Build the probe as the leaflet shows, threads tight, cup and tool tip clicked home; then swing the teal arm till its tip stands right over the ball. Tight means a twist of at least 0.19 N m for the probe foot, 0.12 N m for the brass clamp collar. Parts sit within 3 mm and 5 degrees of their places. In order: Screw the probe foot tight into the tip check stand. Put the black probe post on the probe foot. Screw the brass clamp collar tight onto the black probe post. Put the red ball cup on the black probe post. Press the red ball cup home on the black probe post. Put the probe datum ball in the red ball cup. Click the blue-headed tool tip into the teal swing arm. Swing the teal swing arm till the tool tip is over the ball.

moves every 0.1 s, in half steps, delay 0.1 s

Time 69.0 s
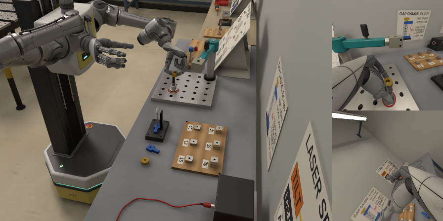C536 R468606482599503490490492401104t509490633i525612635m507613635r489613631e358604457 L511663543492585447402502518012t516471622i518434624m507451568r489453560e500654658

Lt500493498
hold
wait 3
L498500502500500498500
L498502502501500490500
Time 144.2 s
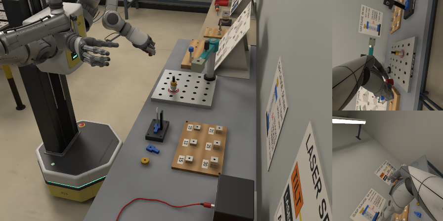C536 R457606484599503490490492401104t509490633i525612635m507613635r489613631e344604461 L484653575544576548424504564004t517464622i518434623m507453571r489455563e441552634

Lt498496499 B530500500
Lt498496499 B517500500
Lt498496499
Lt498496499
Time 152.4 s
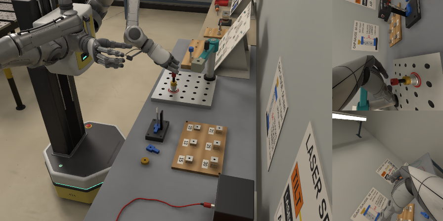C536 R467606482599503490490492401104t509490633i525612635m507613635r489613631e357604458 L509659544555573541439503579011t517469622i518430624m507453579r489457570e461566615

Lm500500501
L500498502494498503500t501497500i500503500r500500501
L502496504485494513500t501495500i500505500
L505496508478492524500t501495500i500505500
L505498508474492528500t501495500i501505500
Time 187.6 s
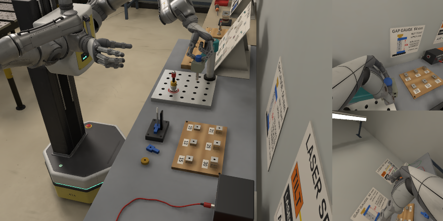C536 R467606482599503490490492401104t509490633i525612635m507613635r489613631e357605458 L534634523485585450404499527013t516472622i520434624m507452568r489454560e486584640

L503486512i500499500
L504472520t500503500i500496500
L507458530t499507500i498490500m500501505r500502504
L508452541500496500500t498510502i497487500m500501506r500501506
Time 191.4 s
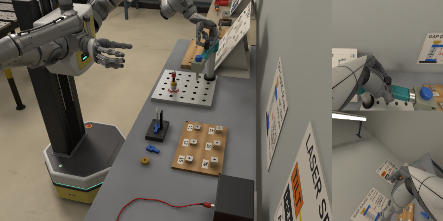C536 R467606482599503490490492401104t509490633i525612635m507613635r489613631e357605458 L545631548505583445400500490007t517467622i519436623m507452574r489457565e484577657

L498496504500502500500t502475490m500500497r500499497
L496496504500504498500t502475490m500500497r500499497
L493496507500506498500t502475490m500500497
L489496509500512500500t502476490m500499497r500499498
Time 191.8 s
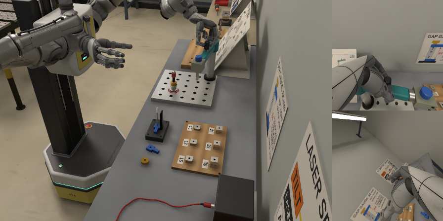C536 R467606482599503490490492401104t509490633i525612635m507613635r489613631e356605458 L545631548505583445400500492007t517467622i519435623m507452570r489455562e484577657

L483496512500518500500t502476490r500499499
L479496516500522500500t502476490r500499499
L478496518500524500500t502476490
L478498520500526498500t502476490
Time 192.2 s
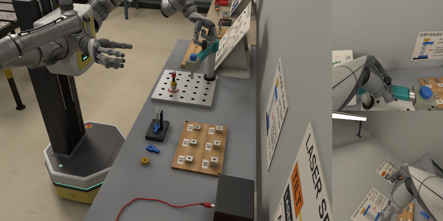C536 R467606482599503490490492401104t509490633i525612635m507613635r489613631e356605458 L541631549497583445400500505007t517467622i519435624m507451568r489454560e485578661

L478496520500528498500t502476490e501504530
L480498520500528500500t502476490e500502526
L482498522500526500500t502476490e500504524
L484498522500524500500t502476490
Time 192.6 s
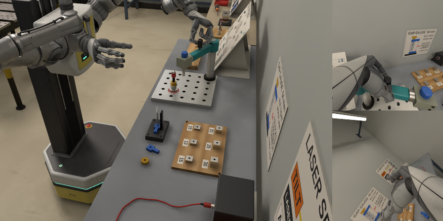C536 R467606482599503490490492401104t509490633i525612635m507613635r489613631e356605458 L537631552487584447403500525007t517467622i519435624m507451568r489454560e485578668

L486498519500522500500t502476490
L488498519498518500500t502476490
L489498517498516500500t502476490
L491498517500516500500t502476490
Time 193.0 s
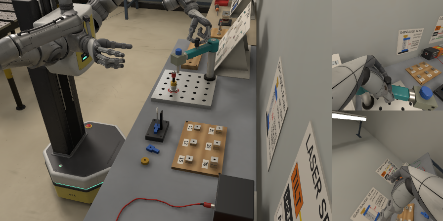C536 R467606482599503490490492401104t509490633i525612635m507613635r489613631e356605458 L534631555479583449408501539007t517467622i519435624m507451568r489454560e485580673

L491498517500514500500t502476490
L493498515500512498500t502476490
L493498515500510498500t502476490
L495498512500506500500t502476490
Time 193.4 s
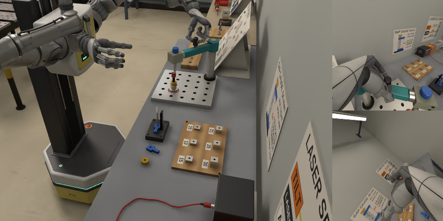C536 R467606482599503490490492401104t509490633i525612635m507613635r489613631e356605458 L533631557475583451412501548007t517467622i518435624m507451568r489454560e486582676

L497498510500504500500t502476490
L497498508500504500500t502476490
Lt502476490
Lt502476490
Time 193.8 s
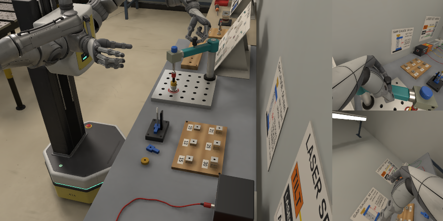C536 R467606482599503490490492401104t509490633i525612635m507613635r489613631e356605458 L532631558473583452414500550007t517467622i519435624m507451568r489454560e486583677

Lt502476490
L498498504t502476490
Lt502476490
Lt502476490
Lt502476490
L498498502t502476490
Lt502476490
Lt502476490
Lt502476490
Lt502477491i505523487
L498498504500498500500t500489497i502512495
L499498506500496500500t500501500i500501500
L499498506500496498500i500499500
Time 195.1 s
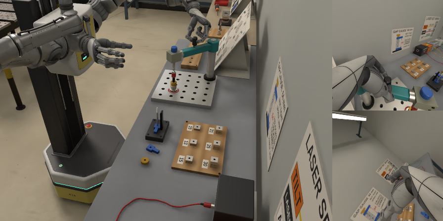C536 R467606482599503490490492401104t509490633i525612635m507613635r489613631e356605458 L532631558473583452413500550008t517467622i518435624m507451568r489454560e486583676

hold
Lt500500499
L498498504t500501500i500499500
L501490508t499506500i499495499m500500501r500501501
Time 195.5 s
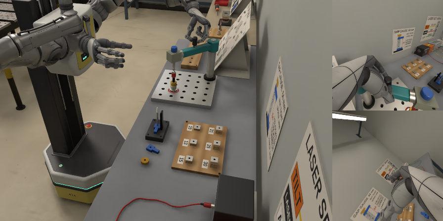C536 R467606482599503490490492401104t509490633i525612635m507613635r489613631e356605458 L532631558474584452412501548010t516469622i518433624m507451568r489454560e486583677

L503480514t499509500i499489499m500501506r500502505
L506466522t498511500i498487499r500501506
L507458530t498510504i499489501m499500507r500501506
L496450545t497511507i499490505m499500506r500501506
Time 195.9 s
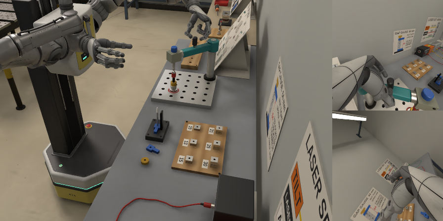C536 R467606482599503490490492401104t509490633i525612635m507613635r489613631e356605458 L533628560474584452412501548021t515476622i517425623m507452572r489455563e485582679

L481444562500502500500t498511509i500490508m500501505
L468444571t498507506r500501503e471484559
L462450572500504500500t499503502i500497504e467486559
L467460557m500500501
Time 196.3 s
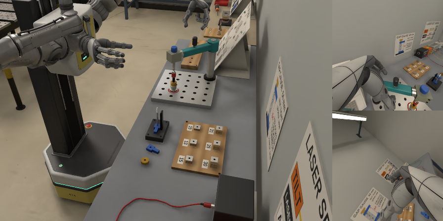C536 R467606482599503490490492401104t509490633i525612635m507613635r489613631e356605457 L531616572474584451413501549043t512491632i516409631m507453579r489457570e480580689

L476472540t500500499
L486484523t500499499
hold
hold
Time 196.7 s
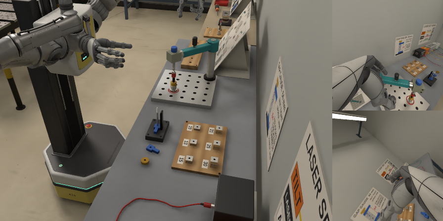C536 R467606482599503490490492401104t509490633i525612635m507613635r489613631e356605458 L526610581474583452413501550043t512491631i516409633m507453580r489457571e475578697

hold
hold
hold
hold
